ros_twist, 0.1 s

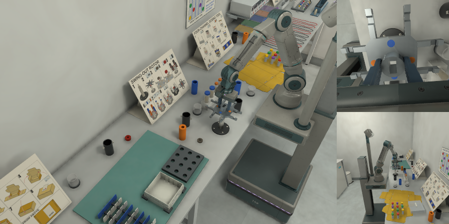R 312 345 974, 1 1 -100, 100 0 1, 41. Base. Camera -141 1497 2083, 42 -59 -69, -82 -58 -1

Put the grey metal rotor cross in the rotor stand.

twist: {linear: {x: -0.002, y: -0.003, z: -0.040}, angular: {x: 0.00, y: 0.00, z: 0.00}}
gripper: {position: 0.033}
cmd_vel: {linear: {x: 0.000, y: 0.000}, angular: {z: 0.00}}
